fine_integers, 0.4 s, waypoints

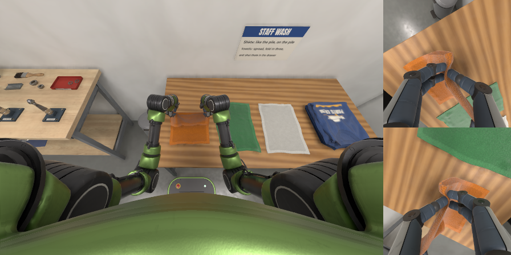R 545 -87 995, 17 -1 -99, -85 -50 -15, 0, tips 0 -7 142, 12 9 145, -12 9 145. L 546 109 996, 17 1 -99, 82 -56 14, 1, tips 0 8 142, 12 -9 145, -12 -10 145. Base. Head 0 63. Camera 97 0 1663, 45 0 -89, 0 -100 0
54541,-8728,99519,-26411,15295,-2311,0,0,-682,14174,1151,870,14490,-1152,856,14465,54642,10941,99589,26950,14399,2370,74,0,825,14202,1151,-891,14452,-1151,-1026,14500,0,0,0,-16,10994

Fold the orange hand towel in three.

54041,-8727,97019,-26414,15294,-2306,0,0,926,13336,1151,-606,13816,-1152,-518,13834,54142,10942,97089,26955,14391,2366,0,0,-790,13321,1152,487,13841,-1151,559,13805,24,-1,0,-21,10995
